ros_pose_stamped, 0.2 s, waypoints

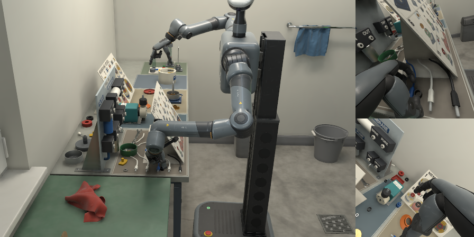R 460 -283 323, -1 0 -100, 97 23 -1, 71, tips 17 -13 122, 29 105 123, 6 44 75, -13 40 67. L 381 354 25, -29 -15 -95, -56 83 4, 17, tips 17 -24 107, 26 -70 109, 6 -44 75, -13 -40 67. Base. Camera 204 1880 949, 6 -91 -41, -100 -8 1
right_pose: {position: {x: 0.4598, y: -0.2829, z: 0.3227}, orientation: {x: -0.622, y: -0.783, z: 0.001, w: 0.003}}
right_gripper: {position: 0.0707}
right_thumb: {thumb_x: 0.0172, thumb_y: -0.0128, thumb_z: 0.1219}
right_index: {index_x: 0.0290, index_y: 0.1051, index_z: 0.1235}
right_middle: {middle_x: 0.0056, middle_y: 0.0438, middle_z: 0.0750}
right_ring: {ring_x: -0.0131, ring_y: 0.0400, ring_z: 0.0667}
left_pose: {position: {x: 0.3813, y: 0.3535, z: 0.0253}, orientation: {x: 0.292, y: -0.942, z: 0.030, w: 0.161}}
left_gripper: {position: 0.0168}
left_thumb: {thumb_x: 0.0174, thumb_y: -0.0235, thumb_z: 0.1072}
left_index: {index_x: 0.0261, index_y: -0.0698, index_z: 0.1087}
left_middle: {middle_x: 0.0056, middle_y: -0.0439, middle_z: 0.0748}
left_ring: {ring_x: -0.0131, ring_y: -0.0402, ring_z: 0.0666}
base: {forward: 0.0000, left: 0.0000, turn_left: 0.000}

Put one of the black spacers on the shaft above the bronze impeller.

right_pose: {position: {x: 0.4597, y: -0.2830, z: 0.3228}, orientation: {x: -0.621, y: -0.783, z: 0.001, w: 0.003}}
right_thumb: {thumb_x: 0.0170, thumb_y: -0.0125, thumb_z: 0.1221}
right_index: {index_x: 0.0283, index_y: 0.1053, index_z: 0.1234}
right_middle: {middle_x: 0.0056, middle_y: 0.0439, middle_z: 0.0752}
right_ring: {ring_x: -0.0131, ring_y: 0.0400, ring_z: 0.0668}
left_pose: {position: {x: 0.3784, y: 0.3542, z: 0.0222}, orientation: {x: 0.292, y: -0.942, z: 0.030, w: 0.161}}
left_gripper: {position: 0.0173}
left_thumb: {thumb_x: 0.0173, thumb_y: -0.0226, thumb_z: 0.1075}
left_index: {index_x: 0.0262, index_y: -0.0699, index_z: 0.1088}
left_middle: {middle_x: 0.0056, middle_y: -0.0431, middle_z: 0.0748}
left_ring: {ring_x: -0.0131, ring_y: -0.0402, ring_z: 0.0665}
